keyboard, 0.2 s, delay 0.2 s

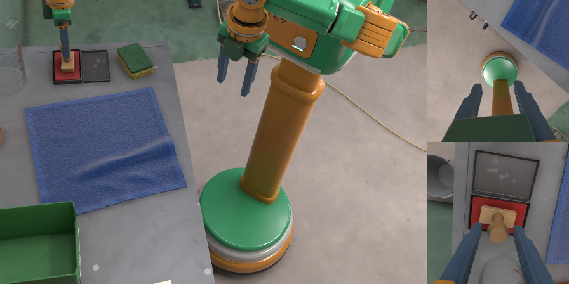R -263 947 945, -3 100 -2, 25 -1 -97, 44. L 125 741 676, 1 100 0, -83 0 56, 44. Camera 1910, 9 81 58, 99 -11 0

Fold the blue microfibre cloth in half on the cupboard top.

R> d27 r17 s9 e11 L> a11 f11 s8 k1 q3 j1
